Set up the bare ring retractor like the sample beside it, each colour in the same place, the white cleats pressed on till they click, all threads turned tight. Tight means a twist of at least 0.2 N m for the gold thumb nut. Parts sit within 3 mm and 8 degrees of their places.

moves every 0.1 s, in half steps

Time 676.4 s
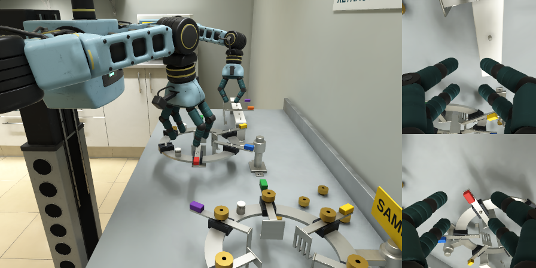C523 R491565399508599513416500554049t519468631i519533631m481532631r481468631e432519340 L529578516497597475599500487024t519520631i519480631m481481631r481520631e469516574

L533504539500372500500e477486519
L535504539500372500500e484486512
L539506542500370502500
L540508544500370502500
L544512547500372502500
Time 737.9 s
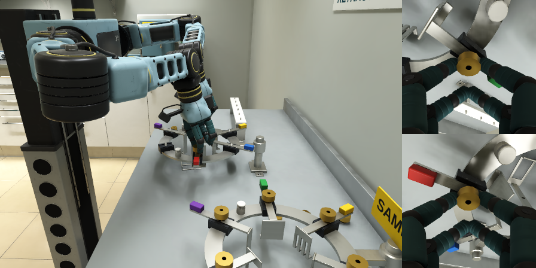C523 R500582420523597507469500595019t519482631i519517631m481506627r481495627e453524348 L502582476520597513446500584019t519517630i519482631m481494627r481505626e487514543

R501498490500602498500t500498500i500502500m500502500r500498500 L504500486500620500500t500502500i500498500m500498500r500502500
R499498494500562498500t500496500i500504500m500504500r500496500 L499500492500574500500t500504500i500496500m500496500r500504500
Rt500493500i500508500m500511502r500488502 Lt500506500i500493500m500490502r500511502
Rt500493500m500513503r500486503 Lt500507500i500493500m500487503r500514503
Rt500497500m500513503r500487503 Lt500504500i500497500m500488503r500514503
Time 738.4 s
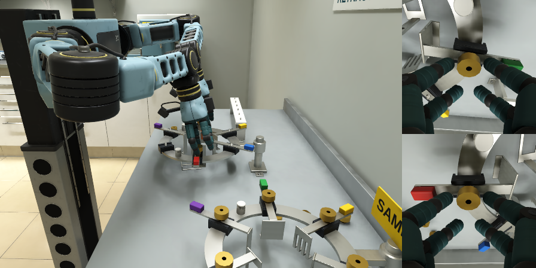C523 R500581419525597499505500600035t519473631i519525632m481517629r481483629e456525350 L502582475524597504487500599034t519525631i519475631m481483629r481516629e486514547

Rt500501500i500501499m500509502r500491502 Lm500491502r500510502
Rr500494501 Lr500506502
Rm500503501 Lm500496501
R500500502m500502501 Lr500502501
hold
Lr500501500
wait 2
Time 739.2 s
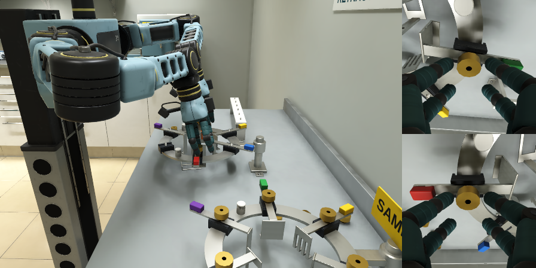C523 R500582419525597499505500600033t519475631i519525631m481525631r481476631e456525350 L502582475524597504486500599035t519526631i519475631m481475631r481525631e486514548

R497496508500458500500 L497496508500450500500
R496494512500416500500 L494492513500400500500
R494494515500386500500 L490492515500366500500
R492496513500378500500 L488494512500356500500
R490498513500376500500 L484498510500354498500
